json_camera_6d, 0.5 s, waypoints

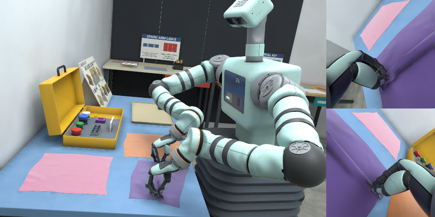R -15 199 1013, -11 95 28, -99 -10 -4, 0, tips 12 29 106, 17 40 105, 3 41 106. L -17 251 830, -11 96 28, 99 10 4, 0, tips 15 -36 102, 18 -48 104, 4 -46 104. Base. Camera 488, 11 -96 -28
{"right": {"position": [-0.015, 0.199, 1.013], "rotation": [0.009, 0.283, -0.959, -0.994, -0.100, -0.039], "gripper": 0.000, "thumb": [0.012, 0.029, 0.106], "index": [0.017, 0.040, 0.105], "middle": [0.003, 0.041, 0.106]}, "left": {"position": [-0.017, 0.251, 0.830], "rotation": [-0.011, -0.278, 0.960, 0.994, 0.098, 0.040], "gripper": 0.000, "thumb": [0.015, -0.036, 0.102], "index": [0.018, -0.048, 0.104], "middle": [0.004, -0.046, 0.104]}, "base": [0.000, 0.000, 0.000]}

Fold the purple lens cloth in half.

{"right": {"position": [-0.015, 0.199, 1.013], "rotation": [0.009, 0.283, -0.959, -0.994, -0.100, -0.039], "gripper": 0.034, "thumb": [0.013, 0.016, 0.105], "index": [0.018, 0.062, 0.106], "middle": [0.003, 0.062, 0.105]}, "left": {"position": [-0.017, 0.251, 0.830], "rotation": [-0.011, -0.278, 0.960, 0.994, 0.099, 0.040], "gripper": 0.033, "thumb": [0.013, -0.017, 0.105], "index": [0.017, -0.062, 0.105], "middle": [0.004, -0.062, 0.105]}, "base": [0.000, 0.000, 0.000]}
